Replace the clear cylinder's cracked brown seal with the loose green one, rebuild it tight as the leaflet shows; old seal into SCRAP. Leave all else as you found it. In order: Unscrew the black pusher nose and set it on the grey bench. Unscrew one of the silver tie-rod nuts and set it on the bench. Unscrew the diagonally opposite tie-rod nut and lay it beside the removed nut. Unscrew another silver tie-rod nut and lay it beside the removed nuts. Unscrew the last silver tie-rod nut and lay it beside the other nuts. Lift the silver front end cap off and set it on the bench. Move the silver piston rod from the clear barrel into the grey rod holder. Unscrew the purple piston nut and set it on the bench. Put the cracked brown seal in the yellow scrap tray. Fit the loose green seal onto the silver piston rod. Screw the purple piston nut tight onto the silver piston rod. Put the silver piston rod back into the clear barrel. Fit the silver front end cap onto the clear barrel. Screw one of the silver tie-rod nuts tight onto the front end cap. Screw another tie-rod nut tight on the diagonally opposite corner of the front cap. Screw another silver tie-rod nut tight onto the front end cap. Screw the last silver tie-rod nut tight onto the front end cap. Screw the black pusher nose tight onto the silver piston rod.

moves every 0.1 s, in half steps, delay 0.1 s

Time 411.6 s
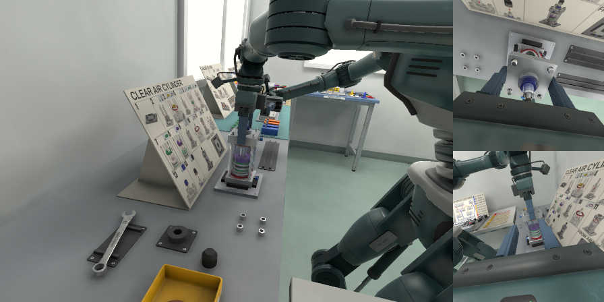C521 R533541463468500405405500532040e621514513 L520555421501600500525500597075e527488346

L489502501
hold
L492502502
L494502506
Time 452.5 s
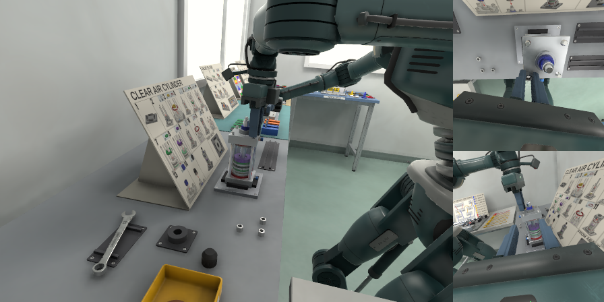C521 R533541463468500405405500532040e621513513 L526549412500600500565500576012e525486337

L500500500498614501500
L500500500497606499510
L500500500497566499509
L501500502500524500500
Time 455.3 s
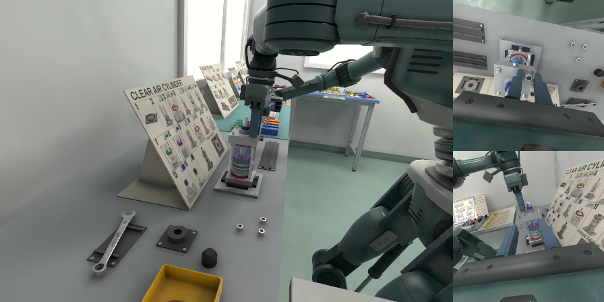C521 R533541463468500405405500532040e621513513 L526549412500600500493500400021e525486337

L500500500501386502500
L500500500500394500479
L500500500502434499500e499496498
hold
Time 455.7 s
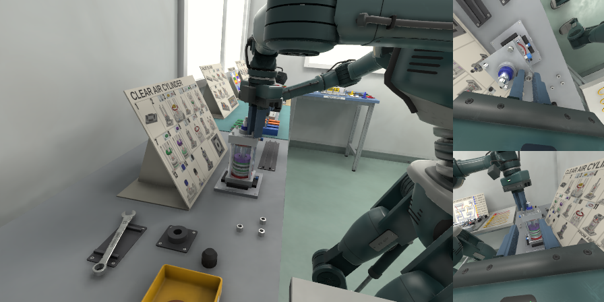C521 R533541463468500405405500532040e621513513 L526549412500600500560500420014e525486337

hold
L501500502500508500500
L501500502500548500500
L501500502498592501500
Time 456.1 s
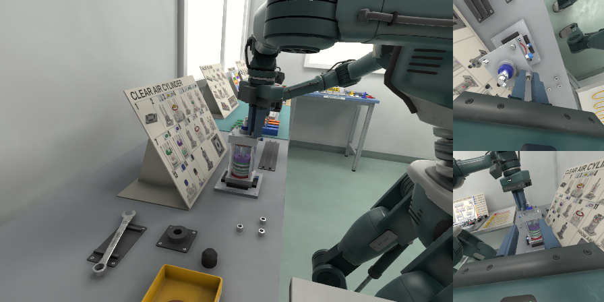C521 R533541463468500405405500532040e621513513 L526549412500600500540500408012e525486337

L501500502497612499500
L500500500497614499500e500496500
L500500500499614498500
L500500500497614499500
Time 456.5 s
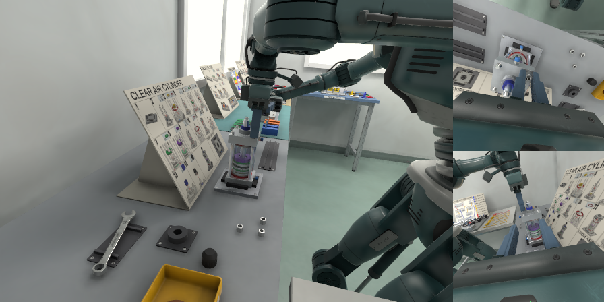C521 R533541463468500405405500532040e621513513 L526549412500600500465500406012e525486337

L500500500497614499500
L500500500497614499500e500498504
L500500500497614499500
L500500500497614499500
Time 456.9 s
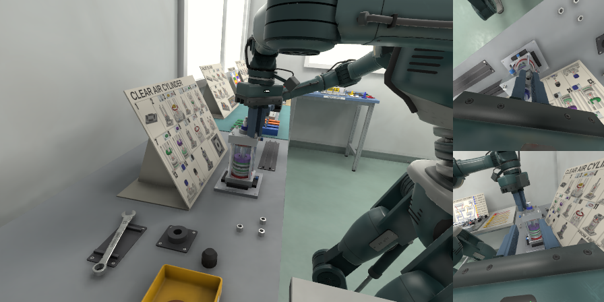C521 R533541463468500405405500532040e621513513 L526549412500600500406500467012e525487337

L500500500498614501500e499492503
L500500500498614501500
L500500500498614501500
L500500500498614501500
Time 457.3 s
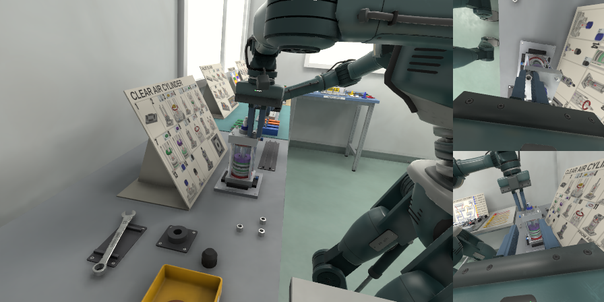C521 R533541463468500405405500532040e621513513 L526549412500600500420500560012e525486337

L500500500498614501500
L500500500497614499500e500496500
L500500500497614499500
L498500501498614501500
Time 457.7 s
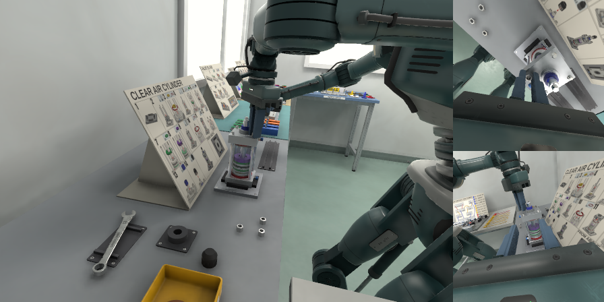C521 R533541463468500405405500532040e621513513 L526549412500600500484500599012e525486337

L498500501498614501500e499494503
L498500501498614501500
L498500501497614499500
L498500501497614499500
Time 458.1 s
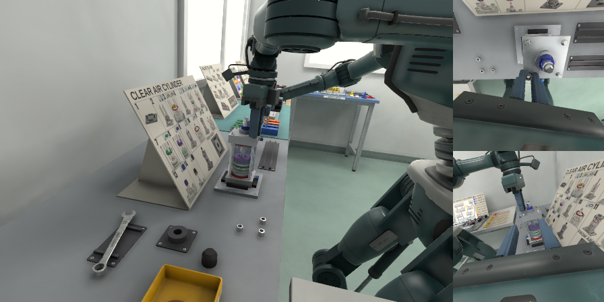C521 R533541463468500405405500532040e621513513 L526549412500600500573500568012e525486337

L498500501500614500500e499496498
L498500501500606500500
L499500503498566501500
hold
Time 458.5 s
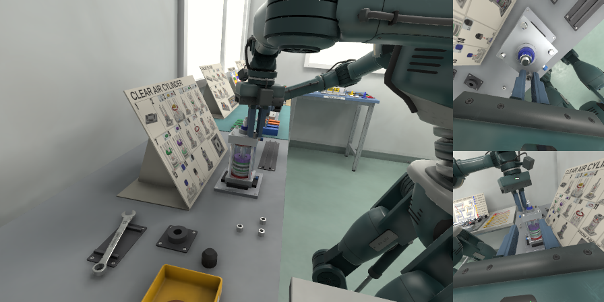C521 R533541463468500405405500532040e621513513 L526549412500600500599500513012e525486337

hold
L500500500500500500500
hold
hold
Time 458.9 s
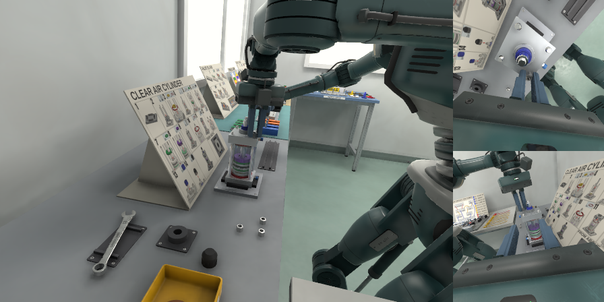C521 R533541463468500405405500532040e621513513 L526549412500600500599500513012e525486337

L501500502500498500510
L501500502500500500509
L501500502500500500500
hold
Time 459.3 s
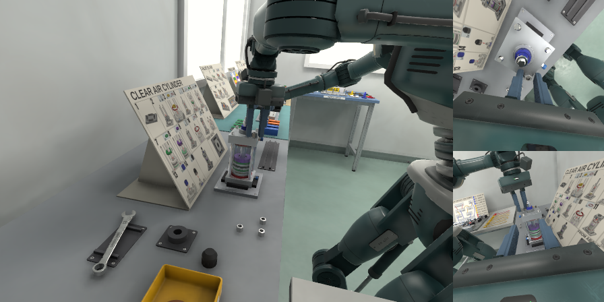C521 R533541463468500405405500532040e621513513 L526549412500600500599500513021e525486337

L499500498500492500500
L499500498500452500500
L500500500501408502500
L498500501501390502500e499494498
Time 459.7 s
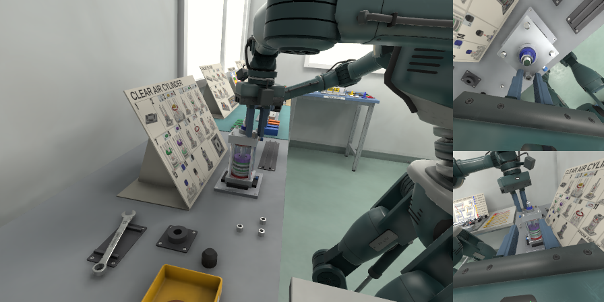C521 R533541463468500405405500532040e621513513 L526549412500600500588500548021e525487337

L500500500503386501500
L500500500503384501500
L500500500500386500500e499498503
L500500500500386500500
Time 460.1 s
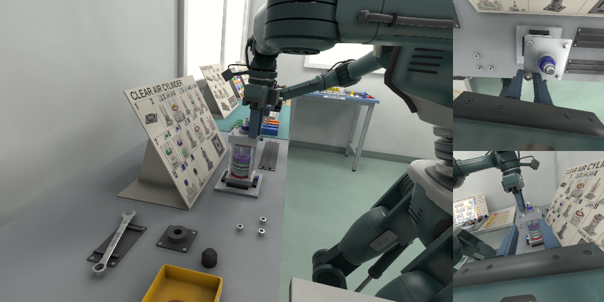C521 R533541463468500405405500532040e621513513 L526549412500600500520500598021e525486337

L500500500503386501500
L500500500503386501500
L500500500500386500500e499494503
L501500502500386500500
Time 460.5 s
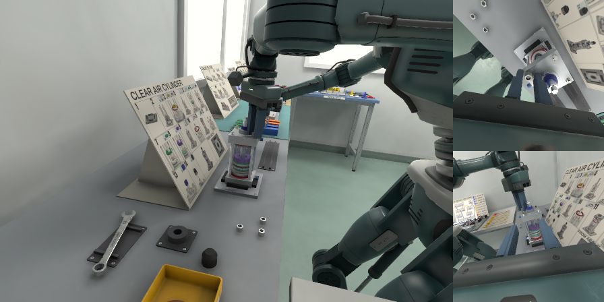C521 R533541463468500405405500532040e621513513 L526549412500600500438500578021e525486337

L500500500501386502500
L499500498503386501500
L500500500503386501500e499496498
L500500500502386499500
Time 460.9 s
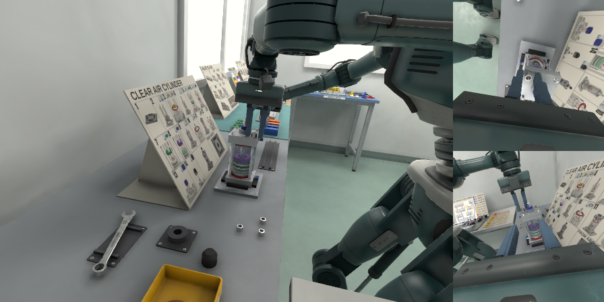C521 R533541463468500405405500532040e621513513 L526549412500600500400500502021e525486337

L500500500502386499500
L500500500500386500500
L500500500501386502500e500498500
L500500500503386501500
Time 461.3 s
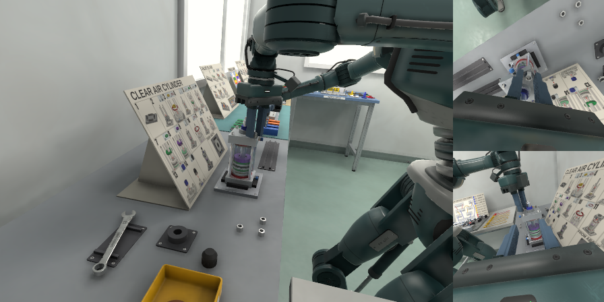C521 R533541463468500405405500532040e621513513 L526549412500600500434500425021e525487337

L500500500503386501500e499496498
L500500500502386499500
L500500500500386500500
L500500500500384500500
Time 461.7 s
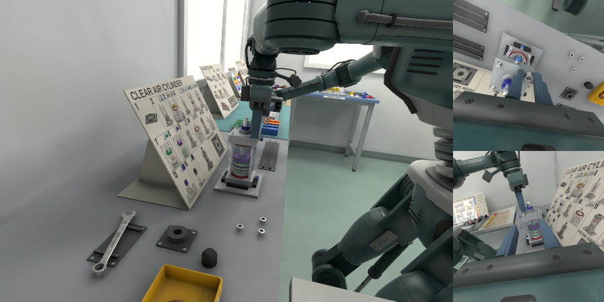C521 R533541463468500405405500532040e621513513 L526549412500600500515500401021e525487337

L500500500503394501479e499496498
L500500500501434502500
L500500500500478500500
hold
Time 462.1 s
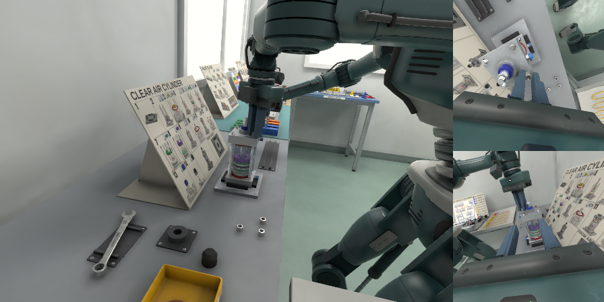C521 R533541463468500405405500532040e621513513 L526549412500600500562500421012e525486337

L501500502500508500500
L501500502500546500500
L501500502500588500500
L501500502499606498500
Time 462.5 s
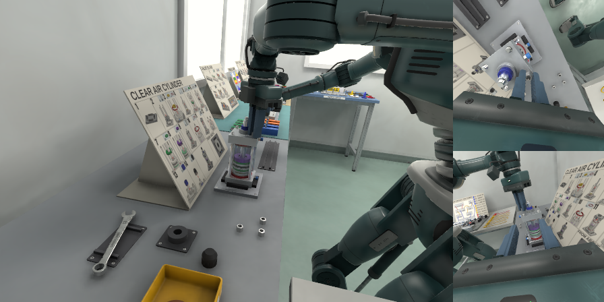C521 R533541463468500405405500532040e621513513 L526549412500600500531500405012e525487337

L501500502497608499500e500494500
L501500502497608499500
L500500500497608499500
L500500500497608499500
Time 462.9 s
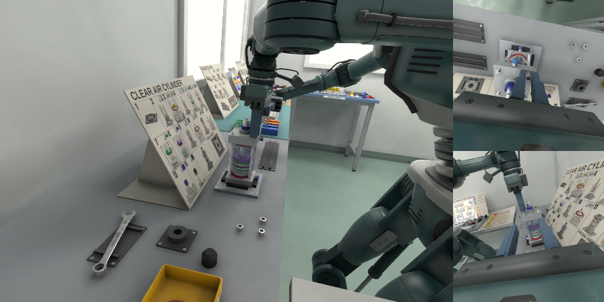C521 R533541463468500405405500532040e621513513 L526549412500600500443500418012e525487337

L500500500497608499500e500496500
L500500500497608499500
L500500500497608499500
L500500500497610499500
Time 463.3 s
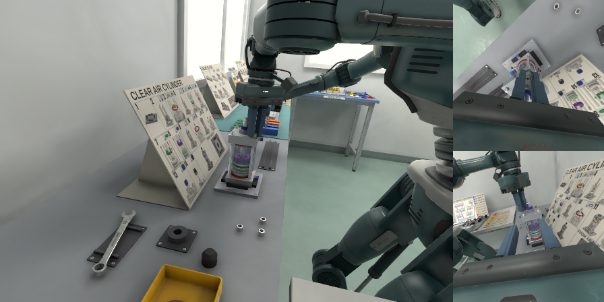C521 R533541463468500405405500532040e621513513 L526549412500600500401500487012e525487337

L500500500498610501500e499492503
L500500500498608501500
L500500500498608501500
L500500500498608501500
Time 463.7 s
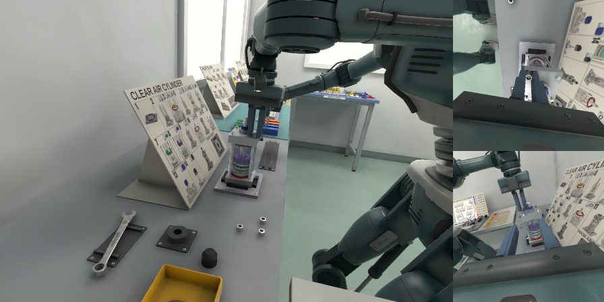C521 R533541463468500405405500532040e621513513 L526549412500600500417500556012e525486337

L500500500497608499500
L500500500497606499500e500496500
L500500500498608501500
L498500501498608501500
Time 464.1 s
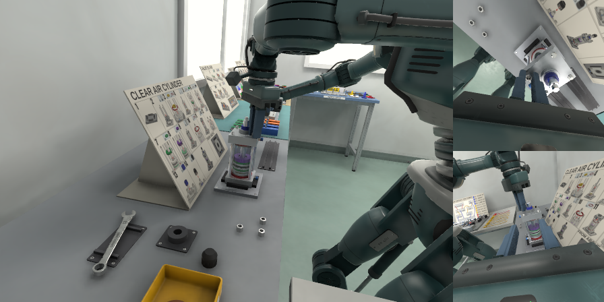C521 R533541463468500405405500532040e621513513 L526549412500600500484500599012e525486337

L498500501497610499500e500498504
L498500501497608499500
L498500501499608498500
L500500500499608498500e499496498
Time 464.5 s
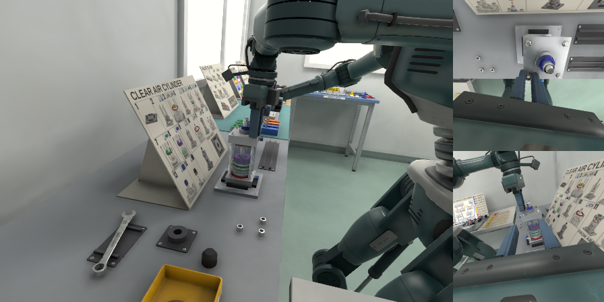C521 R533541463468500405405500532040e621513513 L526549412500600500562500578012e525487337

L498500501498600501500
L499500503498562501500
L501500502500522500500
hold
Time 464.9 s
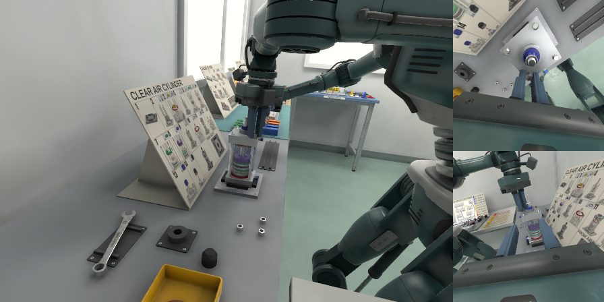C521 R533541463468500405405500532040e621513513 L526550412500600500591500540012e525486337

hold
L501500502500500500510
L501500502500500500509
hold
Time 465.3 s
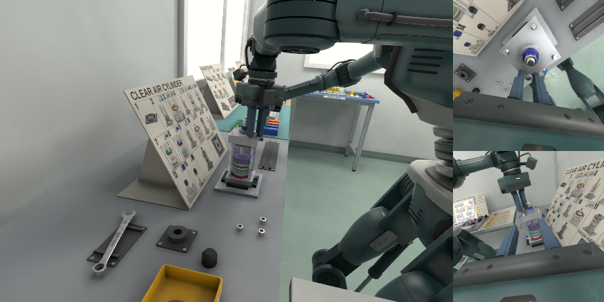C521 R533541463468500405405500532040e621513513 L526549412500600500592500540021e525486337

hold
L499496498
L500478500500496500500
L498460496500486500500
L494462476500456500500
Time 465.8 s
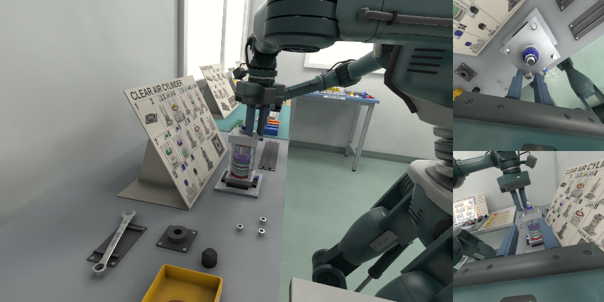C521 R533541463468500405405500532040e621513513 L526546412500600500590500543021e525484337

L487474450500426500500e497480449
L484490432501412502500e499486435
L483498423501406502500e502494424
L483506423502406499500e506498426
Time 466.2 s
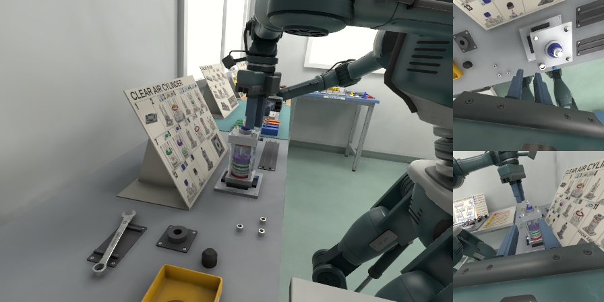C521 R533541463468500405405500532040e621513513 L522542398499600500546500589021e525481323

L483514427502406499500
L485524435500406500500
L488534440500406500500
L492548447500406500500
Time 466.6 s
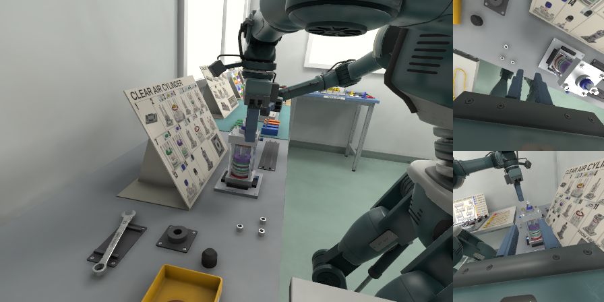C521 R533541463468500405405500532040e621513513 L519546385499600500485500599021e527484309

L495558453500406500500e511524462
L496566459500406500500e511528469
L496572463500406500500e511536474
L497574465503406501500e512536475
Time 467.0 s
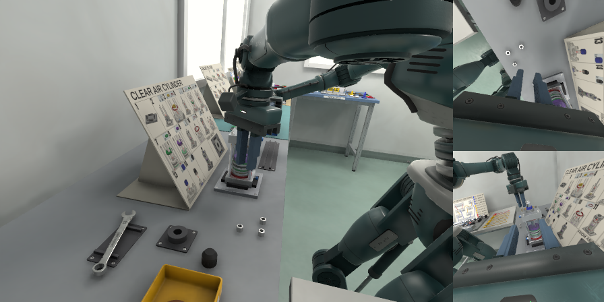C521 R533541463468500405405500532040e621513513 L518559375500600500423500564021e529490301

L498574467501408502500
L501572472500416500500
L499568478500428500500
L500552487501450502500
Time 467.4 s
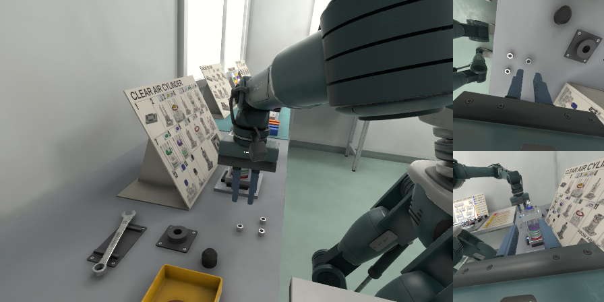C521 R533541463468500405405500532040e621513513 L518575369500600500400500502021e532499298

L498532496501472502500
L500514500500488500500
L501504502
hold
